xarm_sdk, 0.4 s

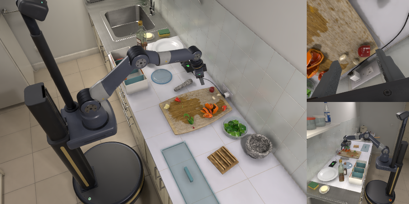R 761 -21 144, 31 -10 -95, 40 91 4, 60. Base. Camera 119 -925 1226, 21 60 -77, 93 -37 -4
arm.set_servo_cartesian([760.9, -21.5, 143.7, 177.8, 18.6, 155.4])
arm.set_gripper_position(460)
base.move(0.0, 0.0, 0.0)

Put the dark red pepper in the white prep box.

arm.set_servo_cartesian([765.8, -21.9, 138.0, 178.1, 19.3, 154.5])
arm.set_gripper_position(429)
